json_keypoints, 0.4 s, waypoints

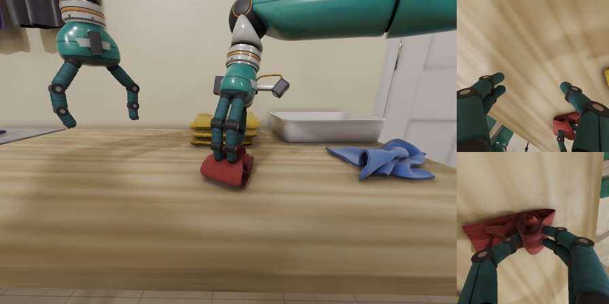R 513 -3 823, -29 14 -95, -90 29 32, 31, tips 0 -24 146, 12 24 147, -12 24 147. L 561 237 883, 0 -1 -100, 72 -69 1, 91, tips 0 54 146, 12 -54 147, -12 -54 147. Base. Head 0 17. Camera 185 0 926, 96 0 -30, 0 -100 0
{"right": {"points": [547.8, -20.1, 936.7, 536.1, -10.2, 815.0, 490.4, 4.5, 831.1], "thumb": [0.0, -24.1, 145.8], "index": [11.5, 23.5, 146.7], "middle": [-11.5, 23.6, 146.8]}, "left": {"points": [561.1, 237.8, 1003.0, 601.4, 198.0, 883.6, 521.6, 275.0, 882.5], "thumb": [0.0, 54.3, 145.9], "index": [11.5, -53.7, 146.9], "middle": [-11.5, -53.7, 147.0]}, "base": [0.0, 0.0, 0.000], "head": [0.000, 0.300]}

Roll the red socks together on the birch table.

{"right": {"points": [506.6, 2.6, 944.5, 543.7, -11.8, 828.5, 495.7, 3.2, 822.3], "thumb": [0.0, -25.1, 145.8], "index": [11.5, 23.2, 146.6], "middle": [-11.5, 23.2, 146.7]}, "left": {"points": [561.1, 237.7, 1003.1, 601.6, 197.8, 883.6, 521.3, 275.2, 882.6], "thumb": [0.0, 54.6, 145.9], "index": [11.5, -53.7, 146.8]}, "base": [0.1, 0.0, 0.000]}
